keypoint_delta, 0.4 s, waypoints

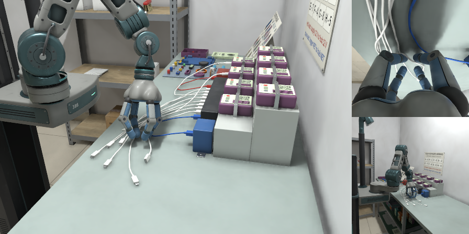R -109 442 805, -8 93 -37, 56 -26 -79, 29, tips 0 -22 158, 23 0 158, 0 27 158, -26 0 157. Base. Camera 1276, 0 44 90, 100 1 0

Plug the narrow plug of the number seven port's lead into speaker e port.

R500490500503498496498501504t500499500i501500500m500496500r504500501
